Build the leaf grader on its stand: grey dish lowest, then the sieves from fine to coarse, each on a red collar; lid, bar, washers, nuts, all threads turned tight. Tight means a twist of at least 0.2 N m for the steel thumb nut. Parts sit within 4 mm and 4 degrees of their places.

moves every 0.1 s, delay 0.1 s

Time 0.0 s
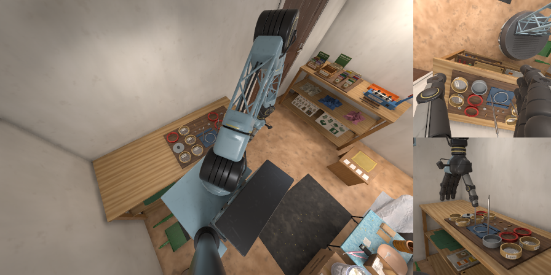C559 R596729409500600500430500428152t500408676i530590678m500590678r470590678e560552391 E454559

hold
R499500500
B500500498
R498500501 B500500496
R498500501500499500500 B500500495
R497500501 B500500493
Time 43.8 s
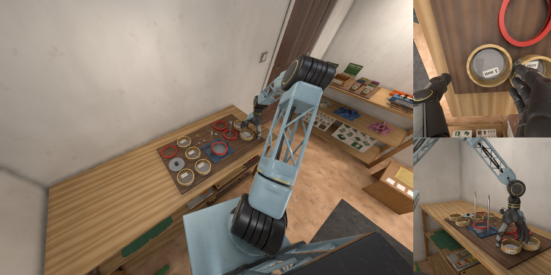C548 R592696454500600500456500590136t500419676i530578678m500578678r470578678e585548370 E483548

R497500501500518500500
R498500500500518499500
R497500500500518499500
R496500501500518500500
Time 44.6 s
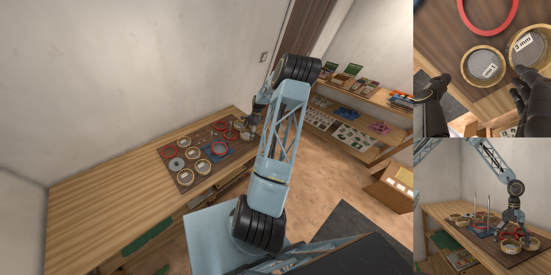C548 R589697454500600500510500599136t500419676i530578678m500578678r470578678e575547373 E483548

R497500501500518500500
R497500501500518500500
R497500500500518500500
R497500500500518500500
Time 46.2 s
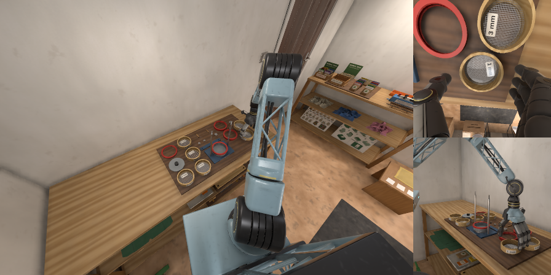C548 R586697455500600500577500563136t500419676i530578678m500578678r470578678e564547375 E483548

R500512500t500503501i500498501m500498501r500498501
R500517500t500500499i500499500m500498500r500499500
R500517500t500502500i500499500r500499500
R500512500t500501500i500498500m500497500r500498500
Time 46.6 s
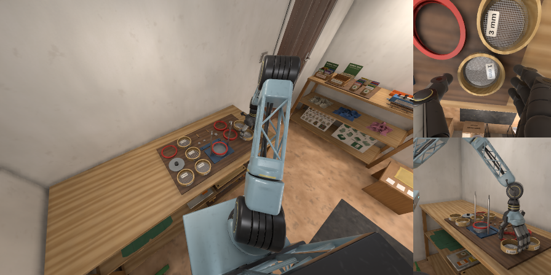C548 R586701455500600500577500563130t500422676i530576678m500575678r470576678e564549378 E483548

R500508500t500500499i500499500m500499500r500499500
Rt500501500
Rt500505501i500498501m500498501r500498501
Rt500501500i500499500m500501500r500499500
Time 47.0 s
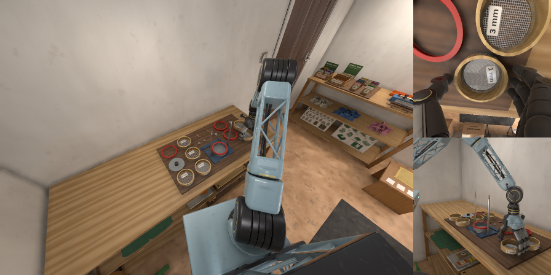C548 R586705455500600500577500563127t500423676i530574678m500573678r470574678e564552379 E483548

Rm500501500
Rt500500499m500499499
Rt500504500i500497500m500495500r500497500
Rt500508500i500493500m500492500r500493500
Rt500510500i500490500m500490500r500490500
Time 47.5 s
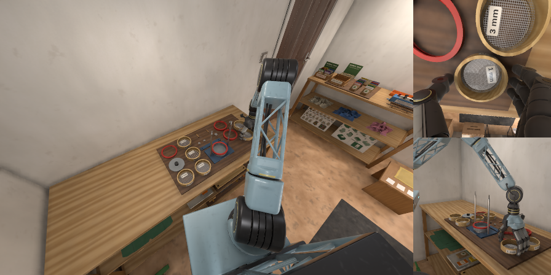C548 R586705455500600500577500563121t500426676i530572678m500570678r470572678e564552379 E483548

Rt500510500i500489500m500489500r500489500
Ri500489500m500488500r500489500
Rt500495500i500501500m500499500r500501500
Rt500498501i500502500m500498501r500502500
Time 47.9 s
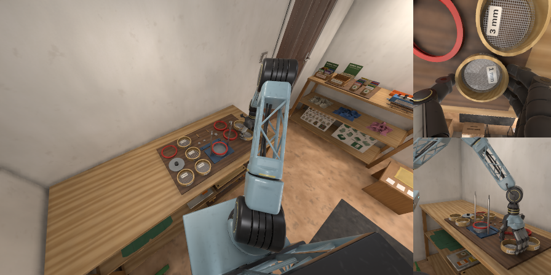C548 R586705455500600500577500563106t500433676i530559678m500563678r470559678e564552379 E483548

Rt500502501i500502500m500497501r500502500
Rt500506501i500498500m500496500r500498500
R499499499t500510500i500495500m500493500r500494500
R500492500500499500500i500494500m500491500
R500482500500497500500r500495500
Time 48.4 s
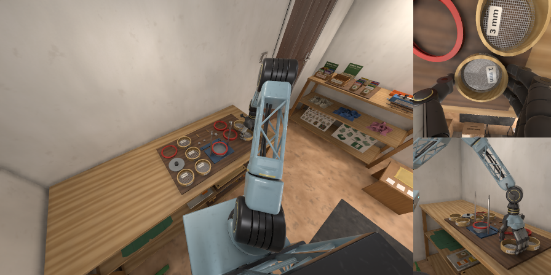C548 R586705455500600500577500563107t500432677i530561678m500562678r470561678e564551379 E483548

R500469500500493500500t500507500i500496500m500489500r500497500
R500460500500489500500t500508500m500488500
R500455500500485500500r500498500
R500453500500482500500i500498500
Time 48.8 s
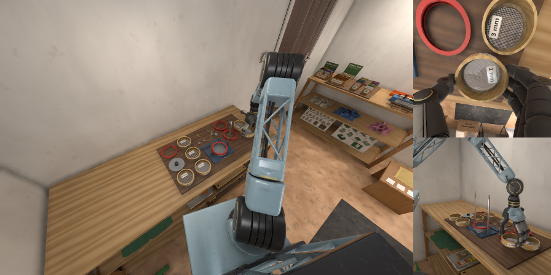C548 R586693455500600500570500571105t500434676i530557678m500562678r470556678e564544374 E483548

R500452500499481500500
R500452500499482500500
R501453500499482500500
R501453500500481500500
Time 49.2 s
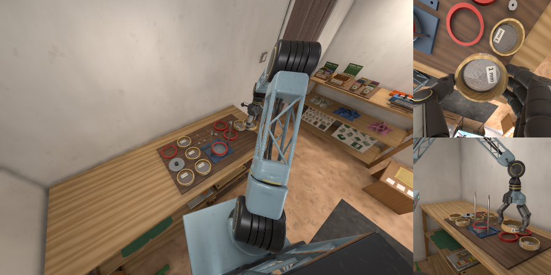C548 R586673455500600500548500587105t500434676i530557678m500562678r470556678e565535364 E483548

R500453500500481501500
R499453500499482501500
R499453500499482500500
R497454498500482500500
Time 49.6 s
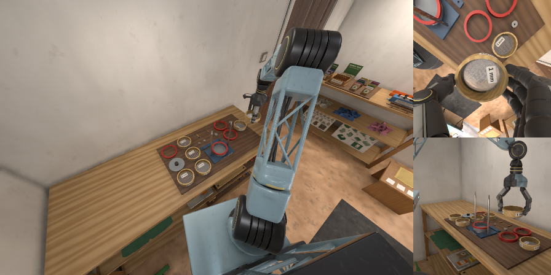C548 R586652455500600500522500598105t500434676i530557678m500562678r470556678e566527355 E483548

R489457493500482500500
R481463487499482500500e497484477
R471475481499481500500
R465487476499482500500
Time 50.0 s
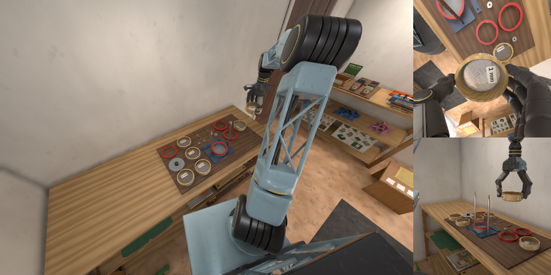C548 R581634452500600500494500600105t500434676i530557678m500562678r470556678e565520346 E483548

R461494474500482500500
R460498475500482501500
R461499474499481501500
R462499474499481500500
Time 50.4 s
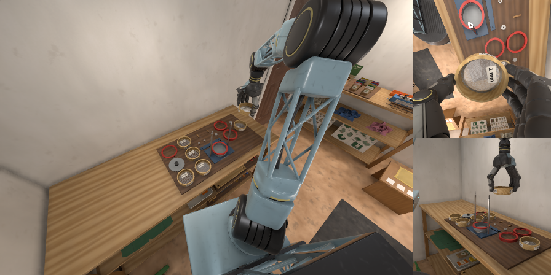C548 R568630442501600501470499595105t500434676i530557678m500562678r470556678e560513335 E483548

R461499474499482500500
R460499473499482501500
R461499474500482501500
R461500474500482500500
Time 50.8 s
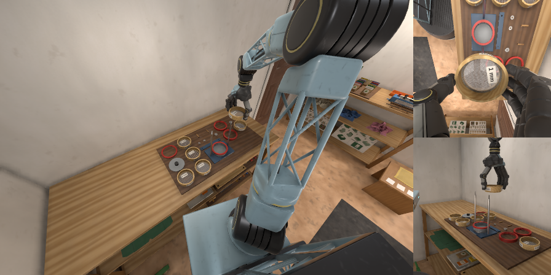C548 R549630429500600500441500581105t500434676i530557678m500562678r470556678e555508326 E483548

R461503474499481500500
R463508476499482501500
R470519481499484501500
R479529485500486500500
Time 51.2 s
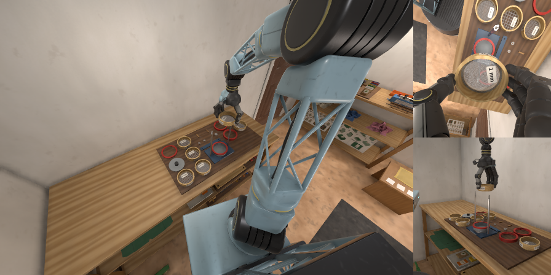C548 R532632418500600500421500561105t500434676i530557678m500562678r470556678e550505319 E483548

R488542492500490500500
R495550497500495501500
R499554500500498501500e509515534
R500554500
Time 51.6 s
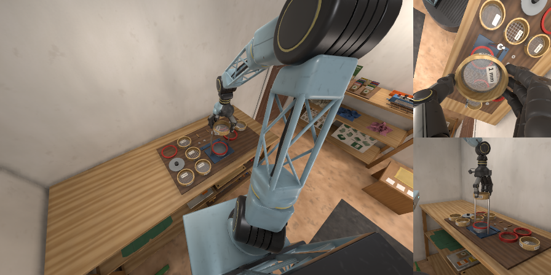C548 R526646414501600500413500549105t500434676i530557678m500562678r470556678e550508327 E483548

R501554499
R501554500
R500551500
R500547500
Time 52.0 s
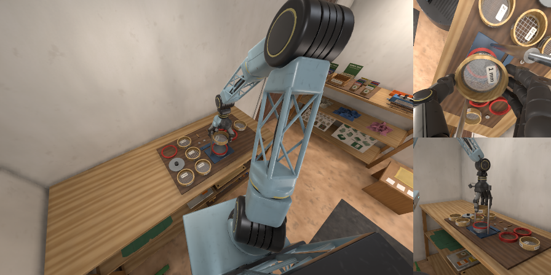C548 R526672414500600500412500548105t500434676i530557678m500562678r470556678e552516343 E483548

R500536499
R500524500
R501511500
hold
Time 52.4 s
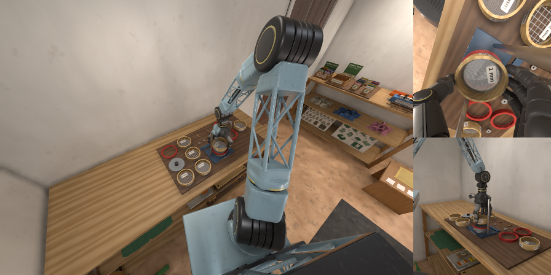C548 R526689414500600500412500548105t500434676i530557678m500562678r470556678e551524354 E483548

hold
hold
R500500500
R500503500
